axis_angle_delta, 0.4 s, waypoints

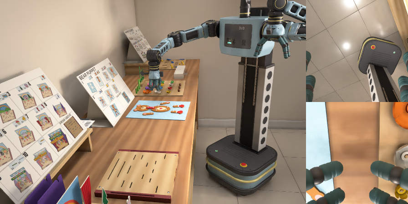R 595 -229 833, 0 0 -100, -76 -65 0, 28, tips 19 -22 109, 19 22 109, -19 22 109, -19 -22 109. L 342 356 1086, 0 0 -100, 24 -97 0, 112, tips 19 66 131, 19 -66 131, -19 -66 131, -19 66 131. Base. Camera 1462 979 1343, -53 -76 -37, -80 59 -7

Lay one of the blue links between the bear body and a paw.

right position: 0.0 -0.1 0.0; gripper: 2.8; thumb: 0.0 0.0 0.0; index: 0.0 0.0 0.0; middle: 0.0 0.0 0.0; ring: 0.0 0.0 0.0
left position: 0.0 -0.1 0.1; rotation: 0.50 -0.85 0.15 0.1
base: -8.4 -7.4 -0.2
